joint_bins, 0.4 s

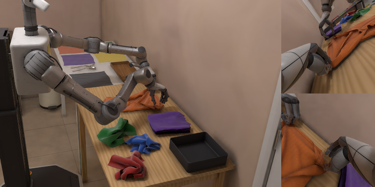R joints 46 17 -44 86 17 -75 44, 740 -24 839, 6 1 -100, 98 21 7, 32, tips 15 27 134, 25 75 136, 6 75 135, -11 76 131. L joints 57 41 -50 55 117 -61 -72, 760 223 808, 6 -25 -97, -23 94 -26, 0, tips 18 -45 132, 24 -61 135, 6 -60 135, -11 -57 132. Torso joints 698. Base. Camera 145 -1669 1747, 25 86 -44, 96 -26 4

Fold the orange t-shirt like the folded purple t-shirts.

128 125 128 127 125 124 132 79 128 128 128 128 128 128 128 128 128 128 128 128 128 128 128 128 128 128 128 0 128 128 128 128 128 128 128 128 128 128 128 128 128 128 128 128
